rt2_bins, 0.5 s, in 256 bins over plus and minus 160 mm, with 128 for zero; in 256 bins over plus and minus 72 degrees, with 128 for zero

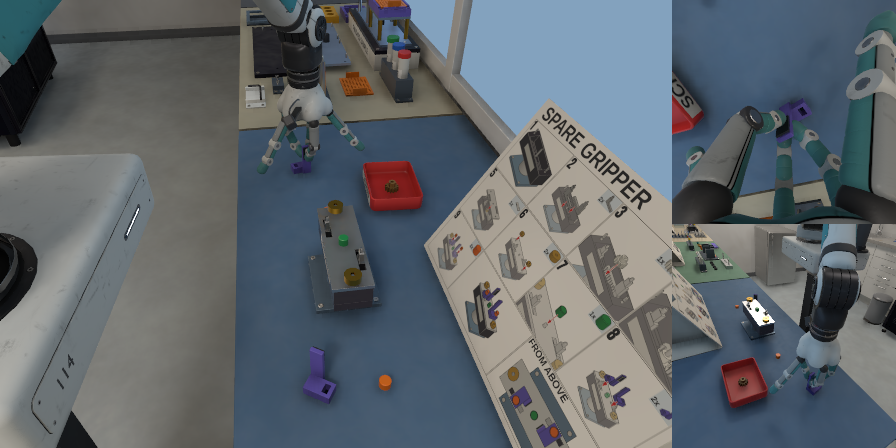R 349 571 49, 0 0 -100, -36 93 0, 6, tips 0 -10 146, 106 -35 135, 7 9 146, -6 9 146, -106 -35 135. Camera 364 -261 548, 4 77 -64, 100 -6 0

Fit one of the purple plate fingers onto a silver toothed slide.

0 130 117 146 128 128 127 255 128 128 128 121 131 132 128 128 128 128 128 128 132 129 131
